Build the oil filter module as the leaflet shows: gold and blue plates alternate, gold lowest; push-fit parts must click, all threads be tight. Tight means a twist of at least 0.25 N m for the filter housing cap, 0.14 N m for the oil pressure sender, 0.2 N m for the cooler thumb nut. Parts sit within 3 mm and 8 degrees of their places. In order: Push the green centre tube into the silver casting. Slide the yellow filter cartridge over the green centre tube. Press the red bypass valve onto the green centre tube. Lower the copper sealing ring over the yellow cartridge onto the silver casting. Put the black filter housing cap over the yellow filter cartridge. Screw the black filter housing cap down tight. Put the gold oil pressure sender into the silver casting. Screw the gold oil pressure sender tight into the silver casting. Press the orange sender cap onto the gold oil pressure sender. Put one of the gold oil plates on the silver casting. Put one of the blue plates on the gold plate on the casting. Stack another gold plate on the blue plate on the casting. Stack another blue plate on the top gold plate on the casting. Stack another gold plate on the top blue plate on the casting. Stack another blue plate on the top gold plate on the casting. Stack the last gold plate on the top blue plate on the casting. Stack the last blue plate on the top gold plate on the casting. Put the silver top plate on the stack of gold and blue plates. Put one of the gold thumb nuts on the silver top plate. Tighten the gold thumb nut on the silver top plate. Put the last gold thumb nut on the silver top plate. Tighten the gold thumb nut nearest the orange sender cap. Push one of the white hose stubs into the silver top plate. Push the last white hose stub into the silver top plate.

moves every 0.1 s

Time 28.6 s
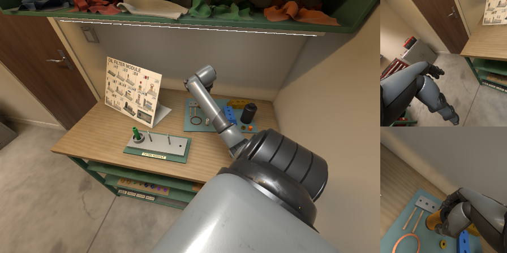C548 R517622415500600501518499598035t516519623i526570625m506571624r487540559e549610316 L365592263501600500574499433096t517513622i529394623m506393625r482393621e404595175 E452548

R454489469r500501499
R454488469
R454488470
R455489470499500500500r500501499
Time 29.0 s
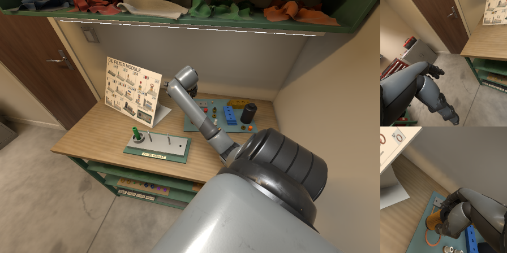C548 R497617402500600501518499598035t516519623i526570625m506571624r487541558e541613315 L365592263501600500574499433096t517513622i529394623m506393625r482393621e404595175 E452548

R455489469e478501501
R455488469
R455488470r500501499
R455488470
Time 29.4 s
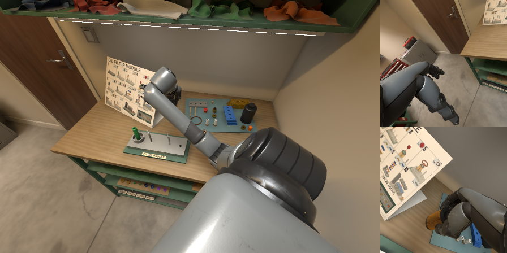C548 R477612389500600500518500598035t516519623i526570625m506571624r487542557e530613315 L365592263501600500574499433096t517513622i529394623m506393625r482393621e404595175 E452548

R455489470
R455489470
R456488470
R455489469
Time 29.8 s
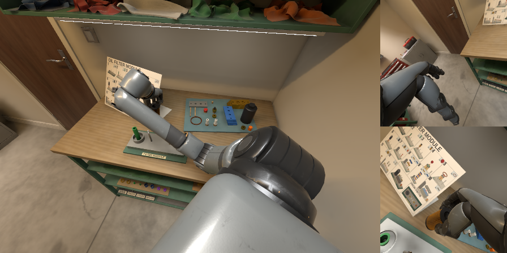C548 R458608376500600500518500598035t516519623i526570625m506571624r486543556e517611314 L365592263501600500574499433096t517513622i529394623m506393625r482393621e404595175 E452548

R456490470e457494482
R459493473e457495475
R464497475e466494478
R475503483
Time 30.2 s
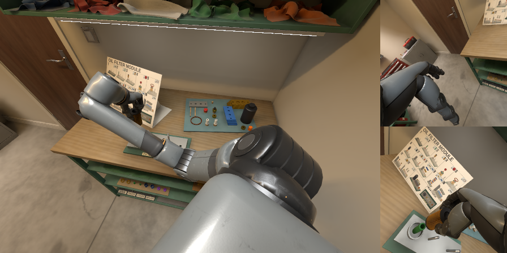C548 R440605364500600500518500598035t516519623i526570625m506571624r486543556e500609306 L365592263501600500574499433096t517513622i529394623m506393625r482393621e405595175 E452548

R486507490
R495507497
hold
R500501500
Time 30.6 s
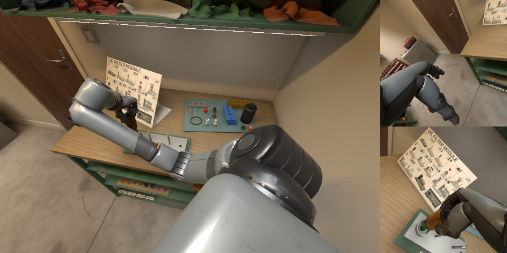C548 R436607361500600500518500598035t516519623i526570625m506571624r486543556e498609304 L365592263501600500574499433096t517513622i529394623m506393625r482393621e404595175 E452548

hold
hold
hold
R500504501499500495500
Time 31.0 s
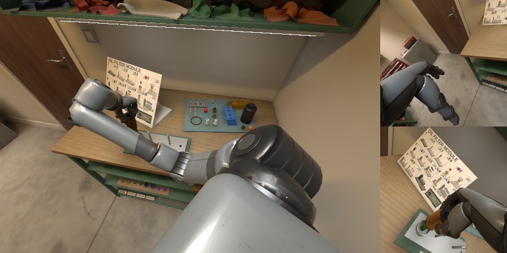C548 R436607361500600500518500598035t516519623i526570625m506571624r486543556e498609304 L365592263501600500574499433096t517513622i529394623m506393625r482393621e404595175 E452548

R499509501499500492500
R499509501500500494500
R499507501
R500505500
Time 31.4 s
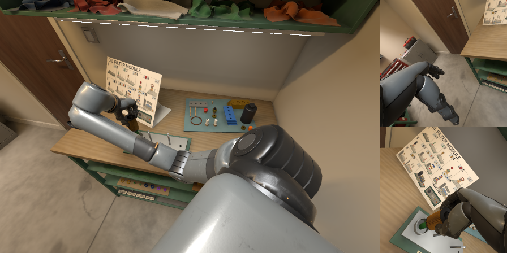C548 R436610362508600500518499598035t516519623i526570625m506571624r486543556e498608305 L365592263501600500574499433096t517513622i529394623m506393625r482393621e405595175 E452548

R501505500
hold
hold
R500503501
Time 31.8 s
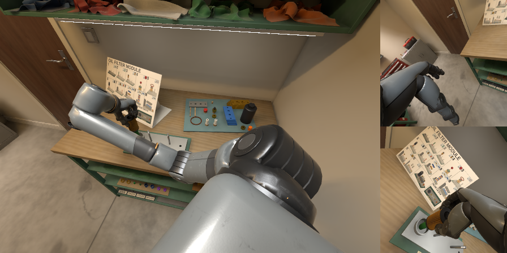C548 R436611362508600500518498598035t516519623i526570625m506571624r486543556e497608305 L365592263501600500574499433096t517513622i529394623m506393625r482393621e404595175 E452548

R501500500
R501496500e495499498
R501493500e493498496
R500491500e493497497
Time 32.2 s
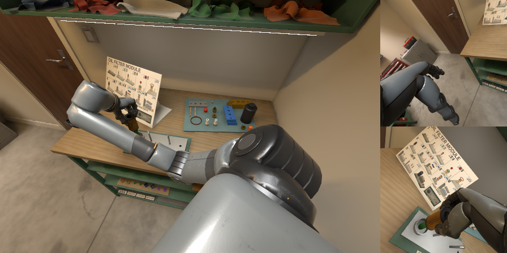C548 R436609361508600499518499598035t516519623i526570625m506571624r486543556e496608303 L365592263501600500574499433096t517513622i529394623m506393625r482393621e404595175 E452548

R500493500e494497498
R500496500
hold
hold
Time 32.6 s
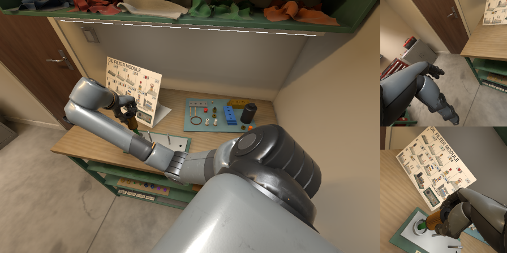C548 R436607362508600499518499598035t516519623i526570625m506571624r486543556e495607303 L365592263501600500574499433096t517513622i529394623m506393625r482393621e404595175 E452548

hold
R500505500
R500509501
R501509501
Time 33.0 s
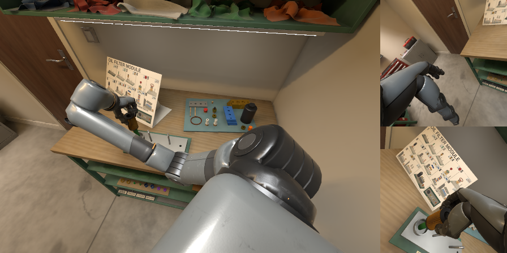C548 R436609362508600500518499598035t516519623i526570625m506571624r486543556e495608303 L365592263501600500574499433096t517513622i529394623m506393625r482393621e404595175 E452548

R501507500
R500505500
R500504500
hold
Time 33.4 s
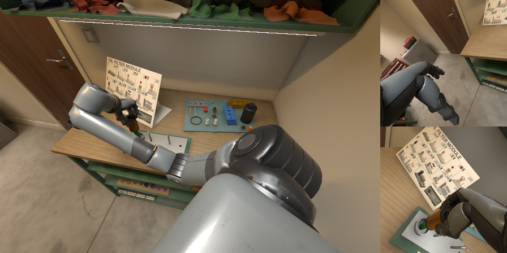C548 R436611362508600499518499598035t516519623i526570625m506571624r486543556e496609302 L365592263501600500574499433096t517513622i529394623m506393625r482393621e404595175 E452548

hold
hold
R500507500t504526494m500486495
R500516500
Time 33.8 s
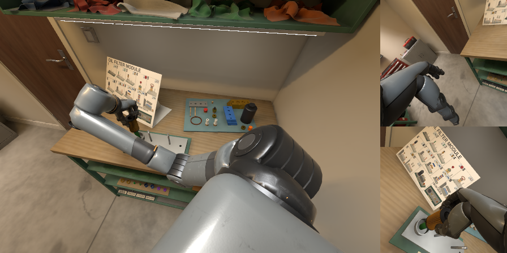C548 R436613362508600500518499598035t517519623i526570625m506571624r486543556e497609301 L365592263501600500574499433096t517513622i529394623m506393625r482393621e404595175 E452548

R500525500
R500529500
R501531500
R501529500
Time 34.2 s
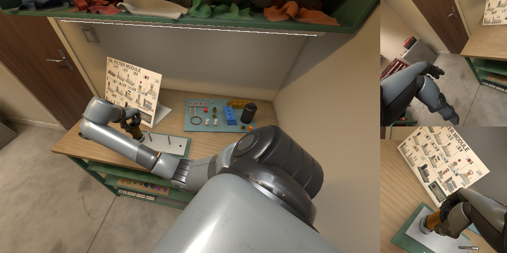C548 R436625362508600499518499598035t518519624i526570625m506571624r486543556e500612298 L365592263501600500574499433096t517513622i529394623m506393625r482393621e404595175 E452548

R500521500
R500513500
R500505500500500500500
Rt501526493m500487495
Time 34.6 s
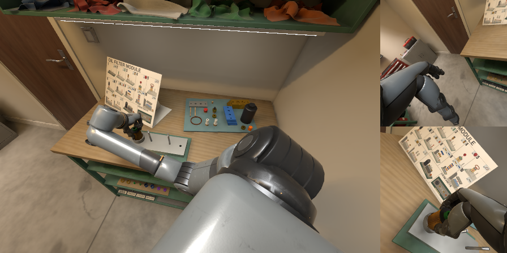C548 R436631362508600499518499598035t518519624i526570625m506571624r486543556e502614297 L365592263501600500574499433096t517513622i529394623m506393625r482393621e404595175 E452548

hold
hold
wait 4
Rt501513498i500494499m500493498
Rt501500500i500499500m500499500
